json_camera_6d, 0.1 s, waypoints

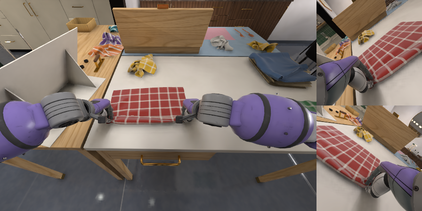R 115 57 508, 0 64 77, -5 -77 64, 0, tips 16 44 122, 22 57 125, 4 54 124, -12 52 122. L -204 58 507, 0 64 76, -5 76 -64, 0, tips 15 -43 122, 21 -56 125, 4 -55 123, -12 -52 122. Base. Head 0 50. Camera 1249, 0 -64 -77
{"right": {"position": [0.115, 0.057, 0.508], "rotation": [-0.999, 0.041, -0.030, -0.051, -0.766, 0.641], "gripper": 0.000, "thumb": [0.016, 0.044, 0.122], "index": [0.022, 0.057, 0.125], "middle": [0.004, 0.054, 0.124], "ring": [-0.012, 0.052, 0.122]}, "left": {"position": [-0.204, 0.058, 0.507], "rotation": [0.999, 0.038, -0.035, -0.052, 0.763, -0.644], "gripper": 0.000, "thumb": [0.015, -0.043, 0.122], "index": [0.021, -0.056, 0.125], "middle": [0.004, -0.055, 0.123], "ring": [-0.012, -0.052, 0.122]}, "base": [0.000, 0.000, 0.000], "head": [-0.002, 0.872]}

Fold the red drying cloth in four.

{"right": {"position": [0.115, 0.058, 0.508], "rotation": [-0.999, 0.041, -0.029, -0.051, -0.766, 0.641], "gripper": 0.000, "thumb": [0.015, 0.038, 0.123], "index": [0.021, 0.057, 0.125], "middle": [0.004, 0.058, 0.125], "ring": [-0.012, 0.058, 0.122]}, "left": {"position": [-0.204, 0.058, 0.506], "rotation": [0.999, 0.038, -0.035, -0.052, 0.763, -0.644], "gripper": 0.000, "thumb": [0.016, -0.047, 0.120], "index": [0.021, -0.051, 0.123], "middle": [0.004, -0.054, 0.123], "ring": [-0.012, -0.053, 0.122]}, "base": [0.000, 0.000, 0.000], "head": [0.000, 0.869]}
